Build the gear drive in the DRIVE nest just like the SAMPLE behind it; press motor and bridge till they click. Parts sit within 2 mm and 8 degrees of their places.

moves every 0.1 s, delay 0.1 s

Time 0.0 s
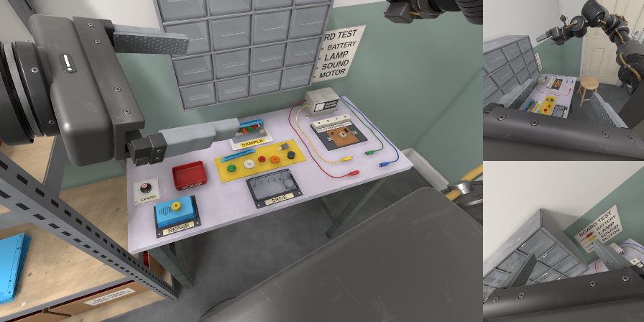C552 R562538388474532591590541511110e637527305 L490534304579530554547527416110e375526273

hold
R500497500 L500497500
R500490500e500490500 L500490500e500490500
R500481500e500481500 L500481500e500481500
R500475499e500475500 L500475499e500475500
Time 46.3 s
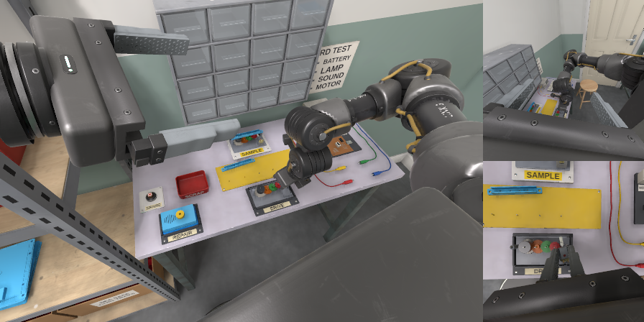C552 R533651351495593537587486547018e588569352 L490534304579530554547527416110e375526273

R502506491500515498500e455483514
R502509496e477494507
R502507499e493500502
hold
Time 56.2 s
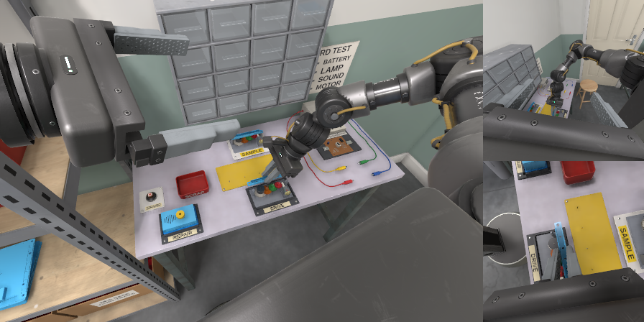C552 R518651352454588492470493595013e602557347 L490535304579530554547527416110e375526273

hold
hold
R500500500
hold
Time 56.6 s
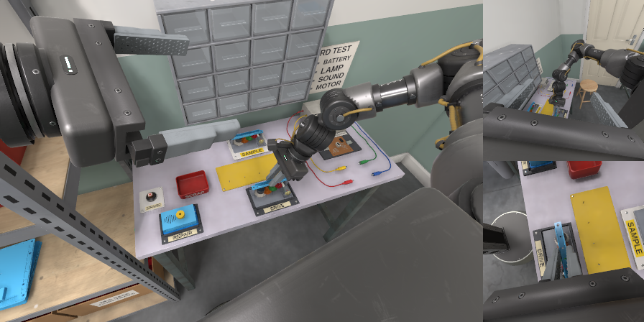C552 R520651349455589491470495595013e604557346 L490535304579530554547527416110e375526273

R500501500
R499502500499500500500
R499503500
R500503500499501500500
R500504499
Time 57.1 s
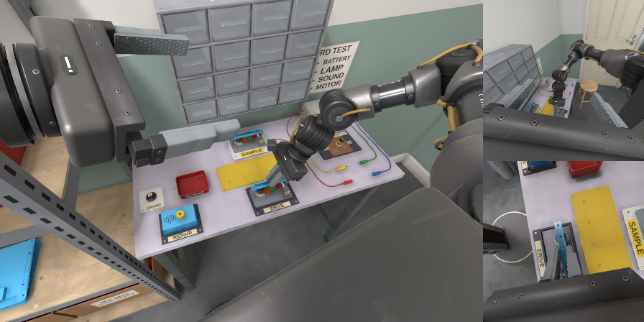C552 R520652349455589490470496595013e603557346 L490535304579530554547527416110e375526273

R500504499
R500503500
R500503501
hold
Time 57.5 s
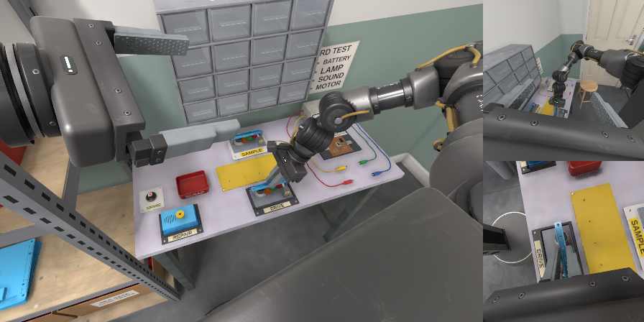C552 R520654349455589490471496596013e603558347 L490535304579530554547527416110e375526273

hold
hold
R500502500500500500500
R499504500
R499506500
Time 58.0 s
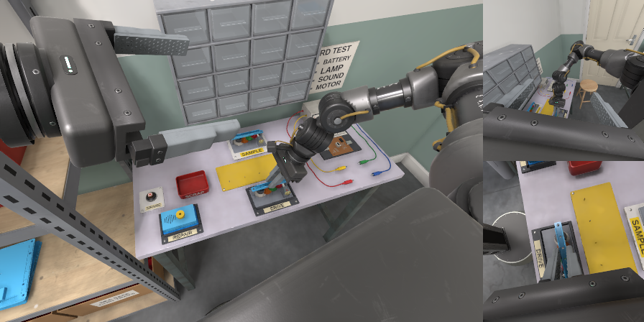C552 R520654349455589489470497595013e603558347 L490535304579530554547527416110e375526273

R499508500
R500509500
R500511500
hold
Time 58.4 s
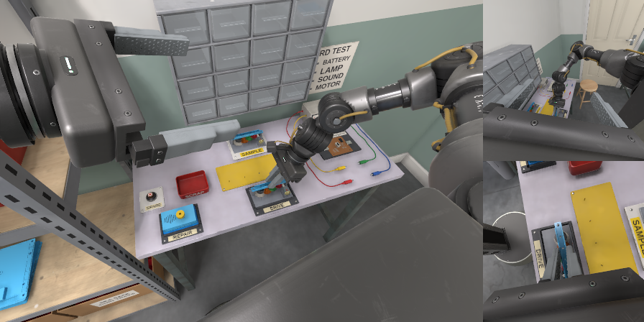C552 R520655350454588489470496595013e603559347 L490535304579530554547527416110e375527273

hold
hold
R500506500
R500502500501500500513
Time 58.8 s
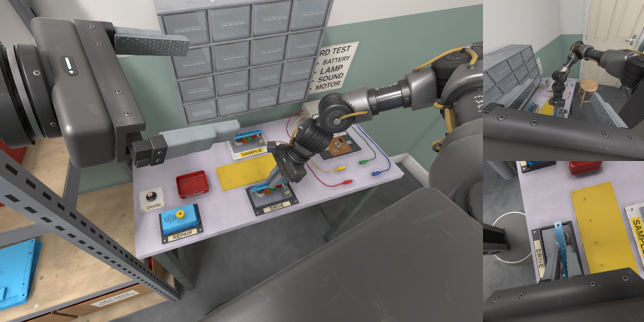C552 R520655350455588489470497595013e603559347 L490535304579530554547527416110e375527273

R500501500
hold
R500500499500500500500
R500498499
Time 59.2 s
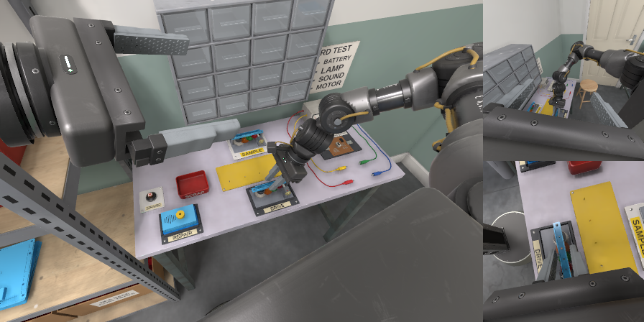C552 R520655349455589490470496595026e603559346 L490535304579530554547527416110e375526272

R500491499
R501485500500500500534
R505481500
R511480500
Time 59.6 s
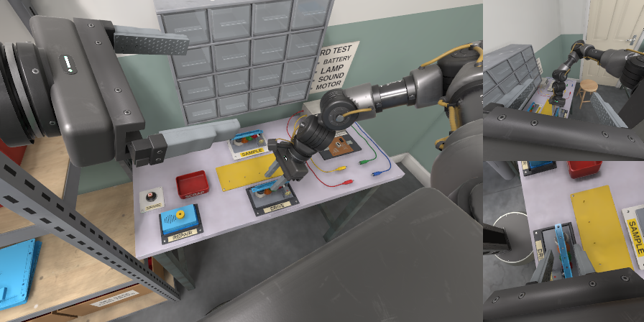C552 R521651349455589490470496595047e604557346 L490535304579530554547527416110e375526272

R519473500e521484487
R525467500e527481481
R527463499
R526465499
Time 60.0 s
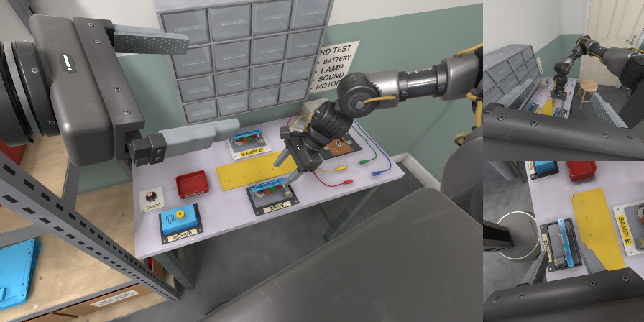C552 R529640349455589490471496595060e612552341 L490534304579530554547527416110e375526272

R520472500
R514481500
R507491500
hold
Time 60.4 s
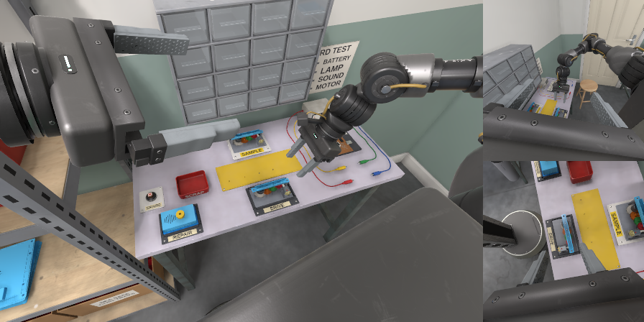C552 R536629349455588490471496595060e621548332 L490534304579530554547527416110e375526273

hold
hold
hold
hold
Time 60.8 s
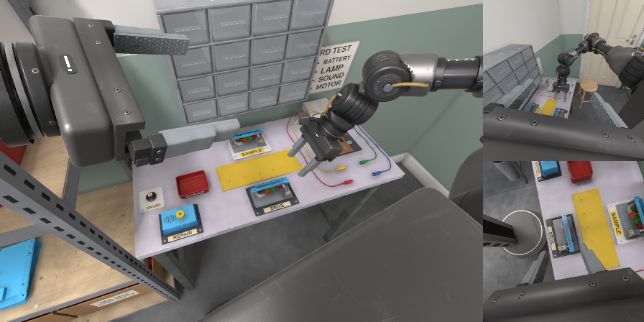C552 R536629349455589489470496595060e621548332 L490534304579530554547527416110e375526273

hold
hold
hold
hold
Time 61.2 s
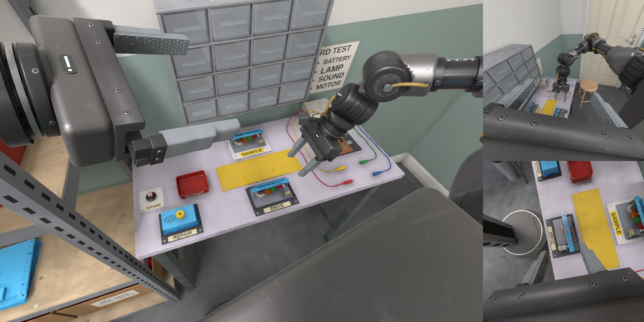C552 R536629349455589489470496595060e621548332 L490534304579530554547527416110e375526273

done
